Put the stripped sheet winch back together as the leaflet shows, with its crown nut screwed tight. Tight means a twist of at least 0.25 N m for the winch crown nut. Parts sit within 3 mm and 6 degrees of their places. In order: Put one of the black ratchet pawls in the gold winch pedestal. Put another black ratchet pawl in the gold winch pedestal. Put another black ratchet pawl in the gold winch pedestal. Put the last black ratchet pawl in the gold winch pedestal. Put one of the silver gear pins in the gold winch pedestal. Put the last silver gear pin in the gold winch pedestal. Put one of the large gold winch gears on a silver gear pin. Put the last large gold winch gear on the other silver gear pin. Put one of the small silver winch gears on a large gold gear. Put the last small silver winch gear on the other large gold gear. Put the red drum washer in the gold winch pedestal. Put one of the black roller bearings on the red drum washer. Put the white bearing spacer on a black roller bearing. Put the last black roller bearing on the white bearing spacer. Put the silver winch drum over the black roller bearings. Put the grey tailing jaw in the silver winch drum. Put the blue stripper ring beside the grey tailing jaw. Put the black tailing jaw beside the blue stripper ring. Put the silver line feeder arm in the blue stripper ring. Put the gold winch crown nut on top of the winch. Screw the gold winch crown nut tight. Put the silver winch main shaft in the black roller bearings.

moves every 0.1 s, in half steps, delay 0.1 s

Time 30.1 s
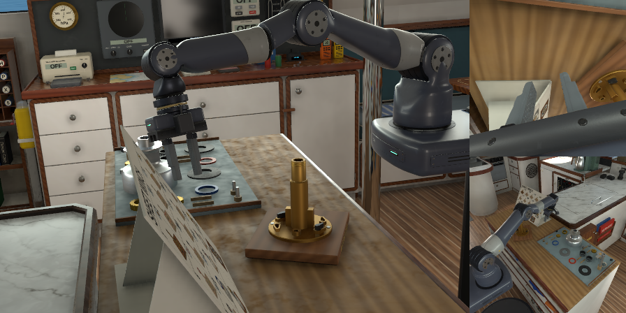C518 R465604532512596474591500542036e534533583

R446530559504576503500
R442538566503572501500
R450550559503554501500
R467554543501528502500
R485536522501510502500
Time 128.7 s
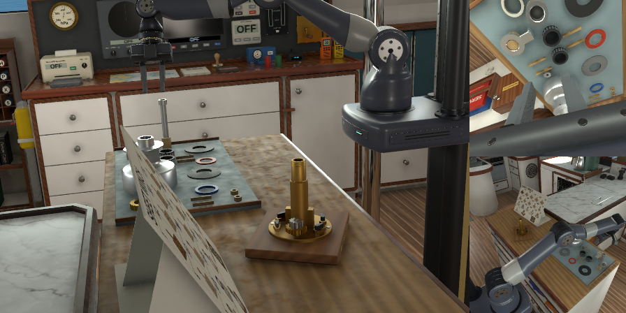C518 R437583657500594465600501501037e521520674

B500462499
B499452499
B499445500
B499441500
B499440499
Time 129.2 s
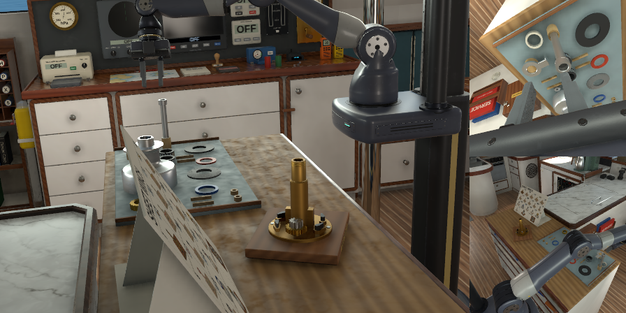C518 R432583688500594465600501501037e517519700

B500441499
B500445499
R499502507 B499453500
B499463499
B500476500
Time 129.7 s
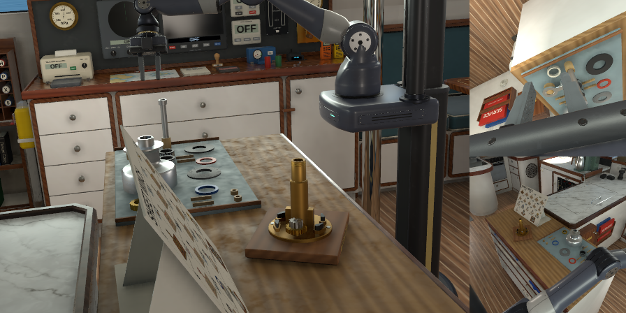C518 R427583715500594465600501501037e512519728

B500489500
B500496503
B500496510
B500490519
B500485527
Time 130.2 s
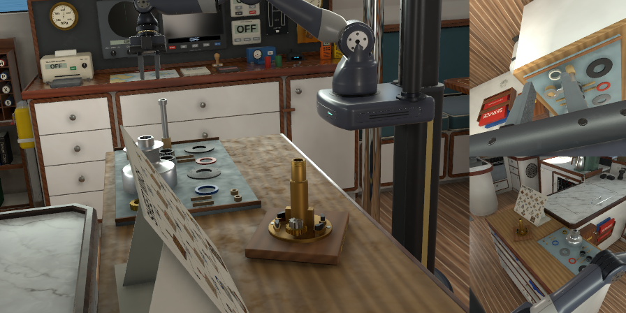C518 R427583712501594465600501504037e511519730

B501481535
B501477543
B501473551
B502469557
B502467561
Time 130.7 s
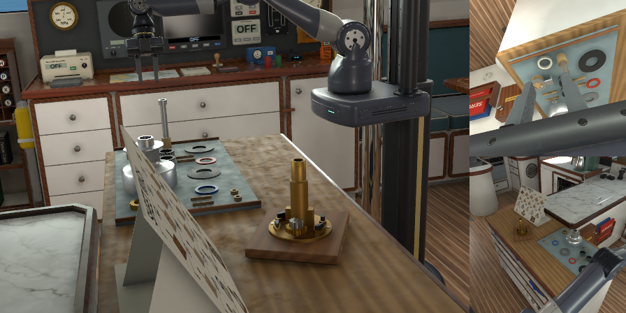C518 R429583692507594466597501524037e508519726

B502463568
B503461571
B503459576
B503458578
B503457581
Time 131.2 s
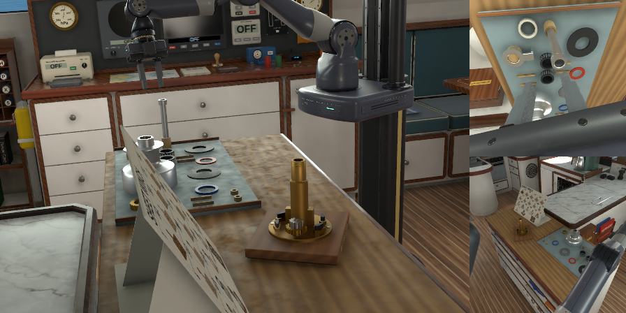C518 R438583667516594469588501547037e506520720

B503457581
B503456581
B503456581
B503458578
B503460574
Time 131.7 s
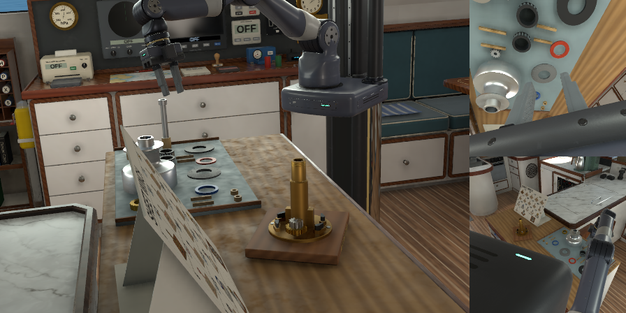C518 R456583642525594475570501572037e505520712

B503461572
B502465565
B502467562
B502470556
B501473550
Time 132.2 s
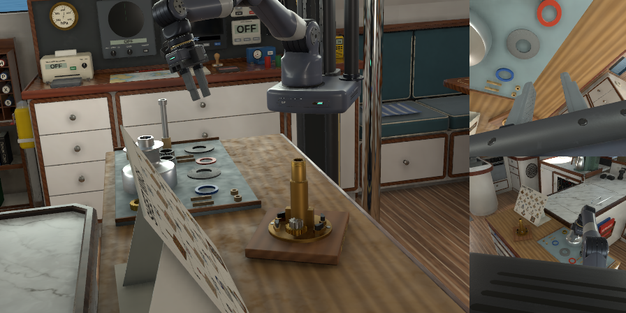C518 R477583625530594482549501587037e506519706

B501477542
R495504498500500500500 B501480535
B501485527
B500491518
B500496510
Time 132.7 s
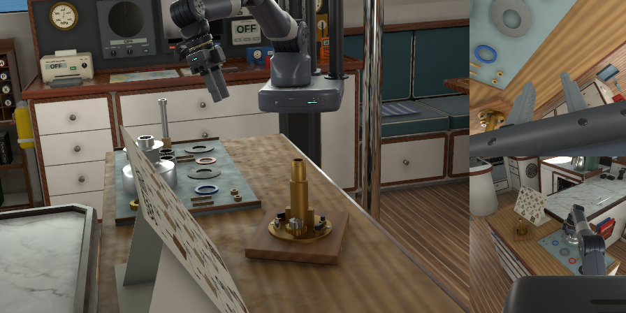C518 R488583619532594486538501592037e507519703

hold
hold
hold
hold
R468512504499508498500
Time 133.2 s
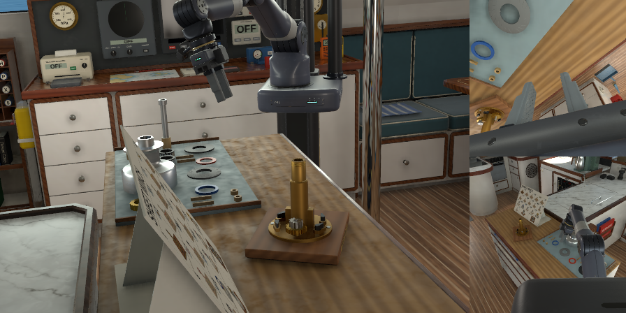C518 R488583619532594486539501592037e507519703

R430528506498520496500
R404540507497540495500
R394544506494558494500
R385548506493566492500
R386548508492564493500
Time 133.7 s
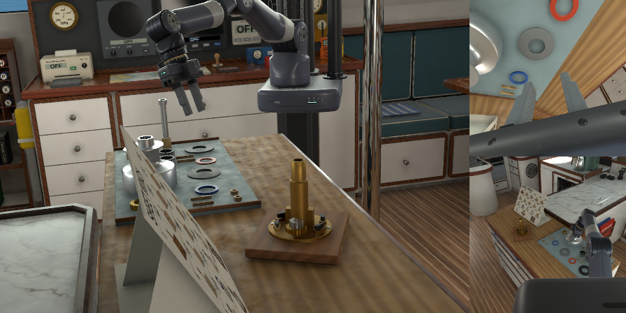C518 R462594621528591470572501569037e495527706

R383552507491566496500
R387554507492566498500
R389560506492564498500
R396562506490558499500
R423564505493540499500
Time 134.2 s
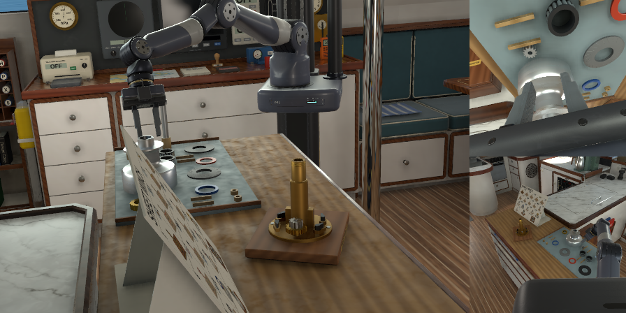C518 R432609623508587452599500517037e483537711

R455560504496520502500
R480538502499508503500
hold
hold
hold
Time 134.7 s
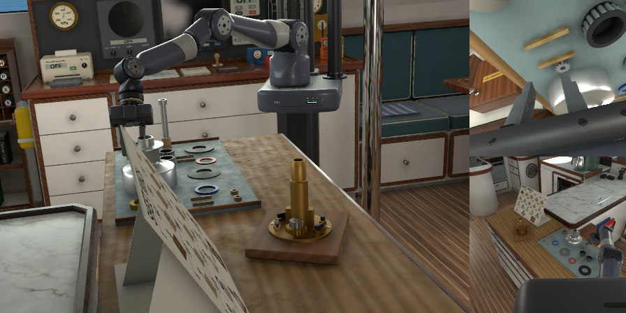C518 R425618623503587450600501507037e480544711

hold
R502500499
R511494492500496500500
R528484480500488500500
R534486475498484501500
R530504479500486500500
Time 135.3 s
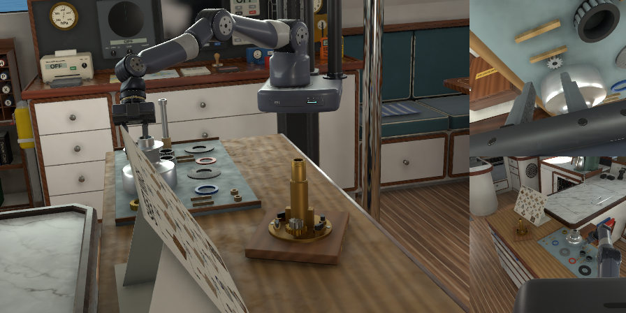C518 R430616620507586450599501515037e482545709

R519512485500492500500
R511508494
hold
hold
hold
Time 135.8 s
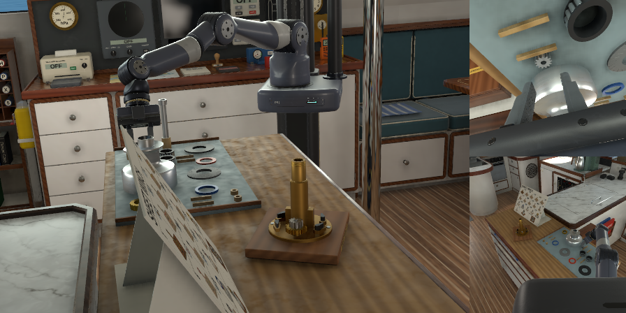C518 R432617618508586450598501518037e483547708

hold
hold
R503500496
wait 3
R501526502
R501550502
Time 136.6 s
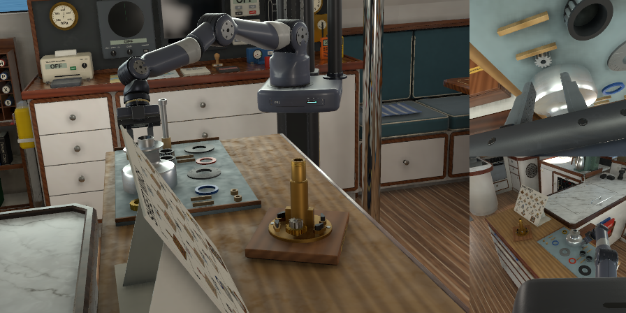C518 R432618618508586450598501518037e482549708

R503552501
R502534499
R502516499
hold
hold
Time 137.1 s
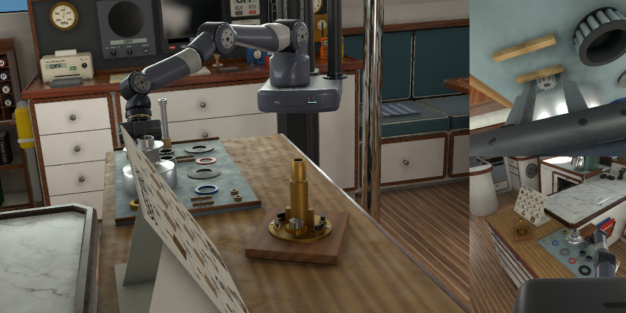C518 R432628618508586450598501518037e482554707

R502500499500500500493
hold
hold
R501498502500500500493
hold
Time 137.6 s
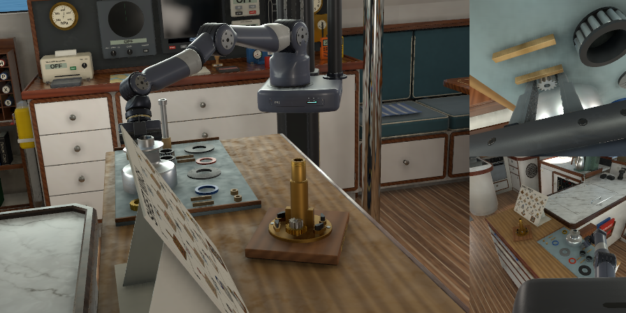C518 R432628618508586450598501518026e482555707

R503500501500500500493
R502500499
R502500499500500500493
R503500501500500500504
hold
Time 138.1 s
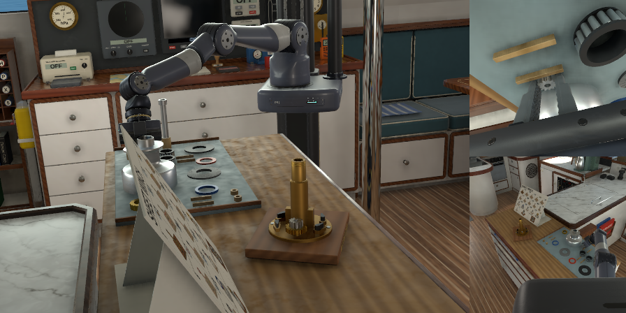C518 R432628618508586450598501518022e482554707

hold
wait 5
R502502499
hold
hold
R502480499
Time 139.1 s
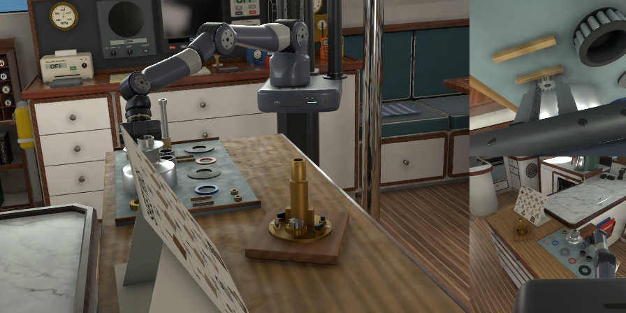C518 R432628618509586450598501518022e482555707

R502458499
R503440501
R503438501
R502460499
R502484499
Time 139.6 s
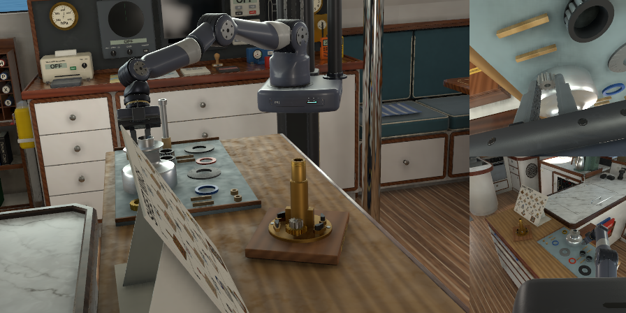C518 R432615618508586450598501518022e483546708

hold
hold
hold
B500502496
B500507488
B501512479
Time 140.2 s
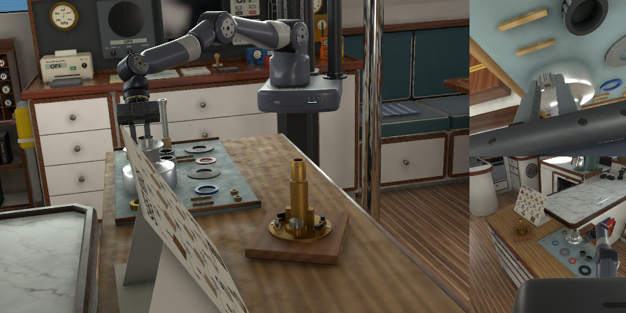C518 R431615619508586450598501517022e483546709

B501516471
B501520463
B501525456
B501528449
B502531441
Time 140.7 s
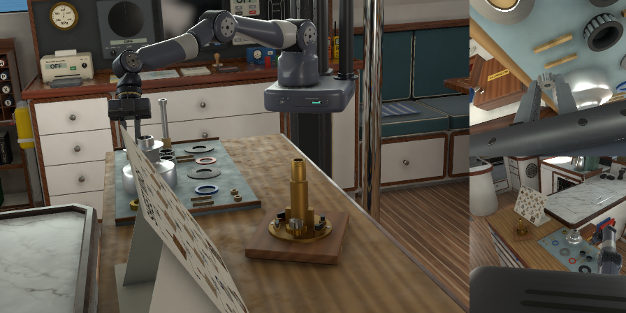C518 R420615633501586450600501504022e483546716

B503533437
B503536431
B503539427
B503541423
R503498501 B503543421
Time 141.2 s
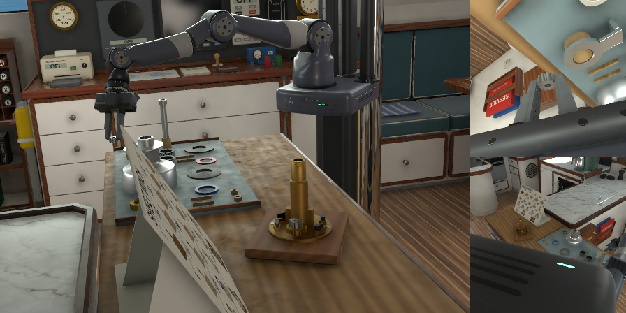C518 R401615668487586451597501475022e485546729

B503543420
B503544419
B503544418
B503543420
B504541423
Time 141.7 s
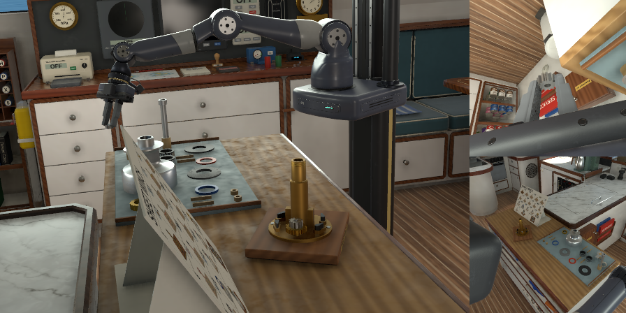C518 R393616706474586457586500449022e492546742

B503541425
B503538429
B502535435
B502531441
B502528446
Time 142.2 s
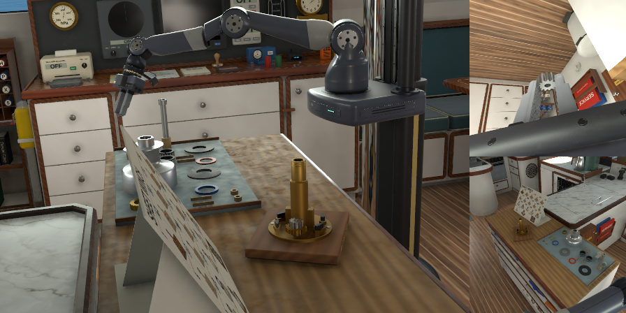C518 R396615742463586466569501428022e500546751

B501525453
B500522460
B500518468
B501513476
B501508484
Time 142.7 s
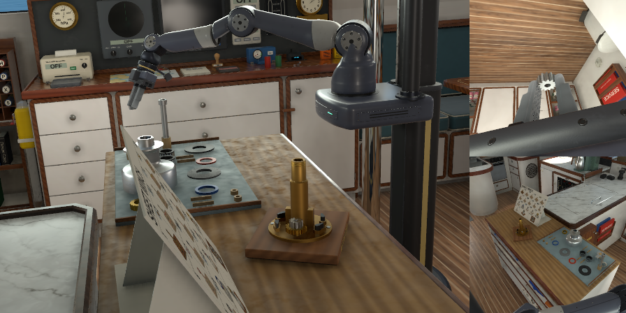C518 R402615763458586472557501418022e506546754

B500504493
B500505499
B500513500
B500525500
B500536500
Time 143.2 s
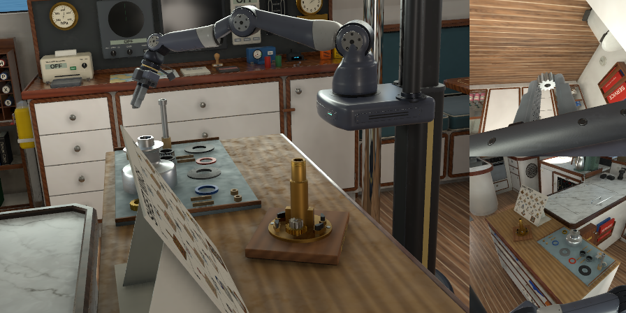C518 R404615763458586472555500417022e507546749

B500545500
B500553500
B500559500
B500564500
B500564500
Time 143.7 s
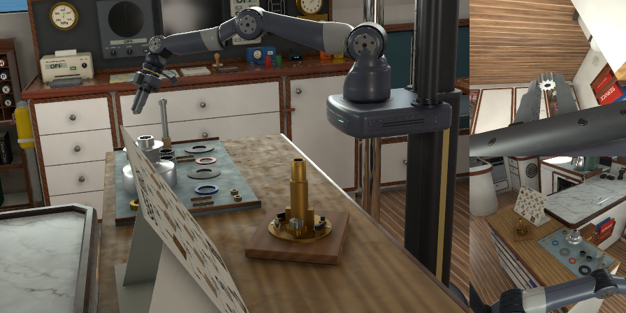C518 R409615735458586473555501417022e513546720

B500564500
B500562500
B500558500
B500550500
B500543499
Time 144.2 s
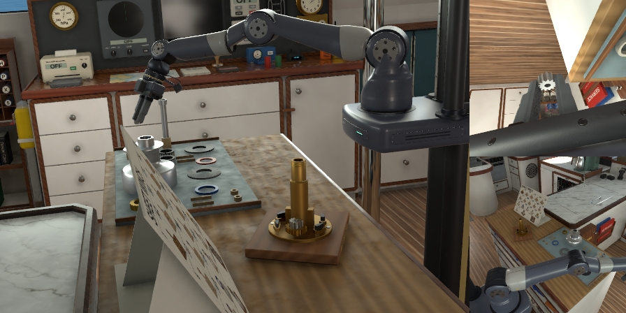C518 R415615701458586473555501417022e519546688

B500533500
B500523500
B500512500
hold
hold
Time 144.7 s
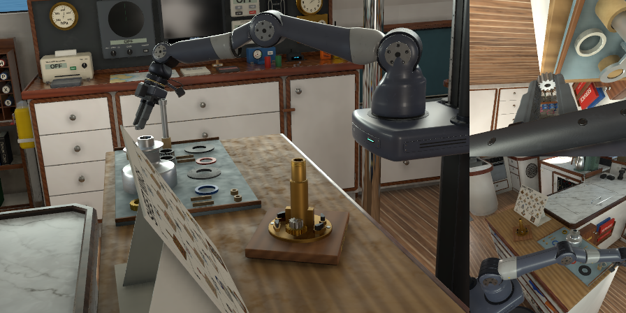C518 R418615688458586473555501417022e521546677

hold
hold
R504492498
R504462495
R508428489
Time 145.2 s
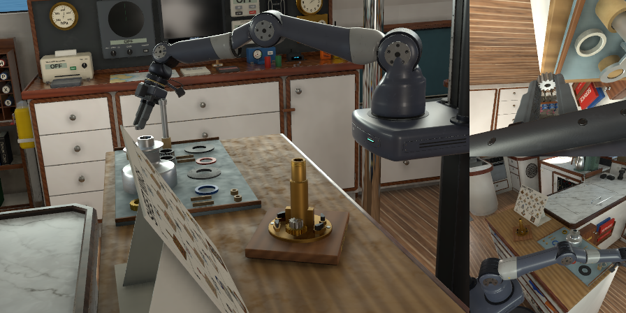C518 R418612688457586473555501417022e521544677

R522410470500496500500
R537410446500492500500
R549420423500490500500
R560440410500486500500
R564456404499484498500
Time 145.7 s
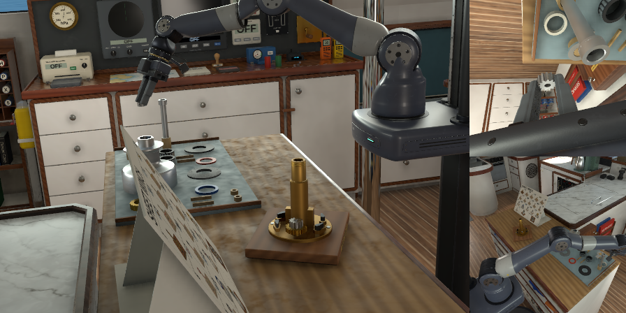C518 R426592675459586470560501420022e531515668

R565468401499482498500
R565478398500482500500
R571484395500482500500
R571490395499482498500
R569494396499482498500
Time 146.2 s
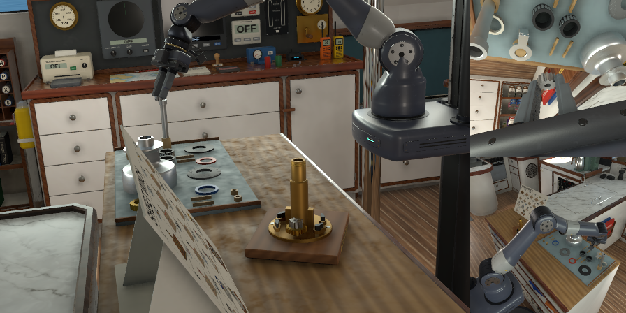C518 R444585647464586464572501431022e543497656

R567498397500482500500
R569500396500482500500
R568504399499482498500
R569506396499482498500
R567508397500482500500
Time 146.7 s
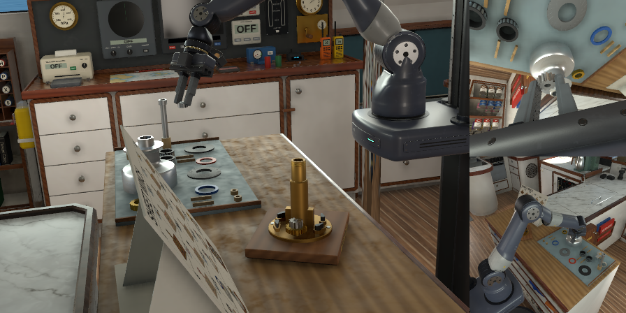C518 R464586615472586458584501445022e552489644

R568510399500482500500
R568512399500482500500
R566514400500482500500
R568516399497482499500
R566516400497482499500
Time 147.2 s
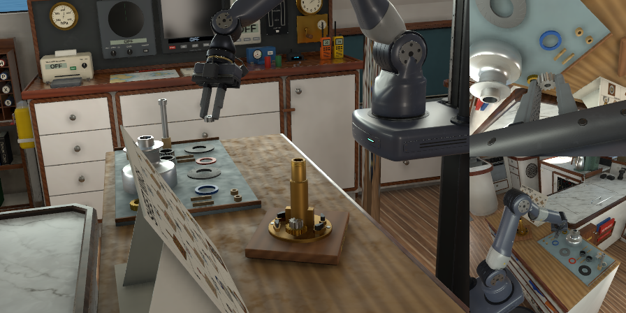C518 R483590586479587454592501460022e558486633

R567518402500482500500
R569520401500482500500
R565520403498482501500
R565522403499484498500
R565526403499484498500
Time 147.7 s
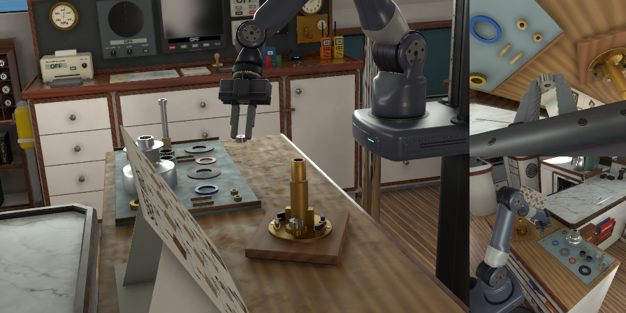C518 R499596561486587452597501475022e561488620

R565526403498482501500
R566528400498484501500
R560528410500486500500
R538518445
R510502485497498499500
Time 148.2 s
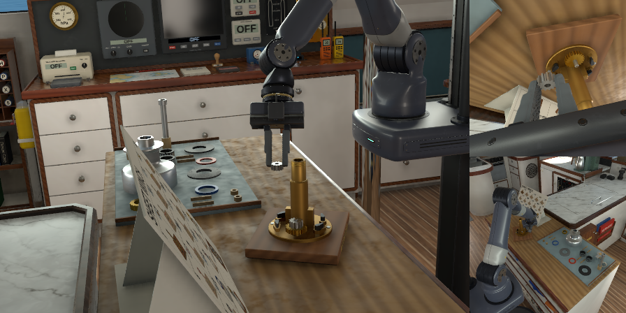C518 R517604534493587451599501489022e563493606

hold
R500498504
R504500500
R515504482
R527510465500498500500
